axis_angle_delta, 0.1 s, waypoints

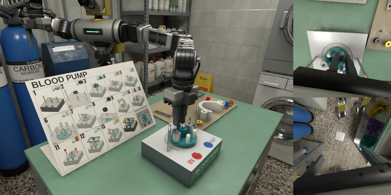R 295 -172 314, 0 0 -100, 0 100 0, 110. L 477 531 120, 1 0 -100, -80 60 -1, 18. Base. Camera 1026 580 440, -88 -26 -40, -29 96 1

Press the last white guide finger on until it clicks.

right position: -0.1 -0.1 0.0
left position: 0.0 0.0 1.2; rotation: 0.26 0.68 0.68 0.7
base: 0.0 0.0 0.0
